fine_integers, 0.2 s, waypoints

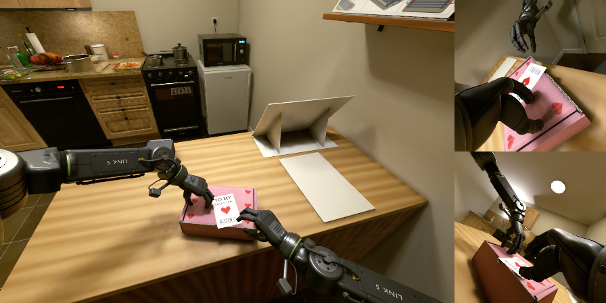R 404 -72 955, 49 59 -64, 57 34 75, 24, tips 13 21 105, 20 57 106, 5 57 106, -9 34 55, -18 33 50. L 501 63 925, 0 0 -100, 13 99 0, 39, tips 12 -13 104, 20 -65 105, 6 -64 105, -8 -34 56, -18 -32 50. Base. Head -4 39. Camera 139 -7 1436, 77 -5 -63, -7 -100 0
40356,-7173,95506,11894,23986,12183,2355,1259,2116,10459,2033,5743,10561,530,5719,10563,-853,3404,5524,-1804,3300,4983,50098,6269,92497,2087,31337,-49,3875,1234,-1333,10408,2014,-6504,10501,574,-6433,10469,-821,-3353,5568,-1786,-3238,4958,0,0,0,-668,6805

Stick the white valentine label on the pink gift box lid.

39185,-4313,94129,13962,22277,13221,2372,1277,2122,10464,2034,5766,10530,532,5712,10566,-856,3396,5525,-1816,3347,4940,50116,6319,92266,2096,31349,8,3926,1226,-1336,10403,2011,-6510,10498,519,-6563,10508,-825,-3345,5570,-1746,-3232,4892,-7,-4,1,-668,6809
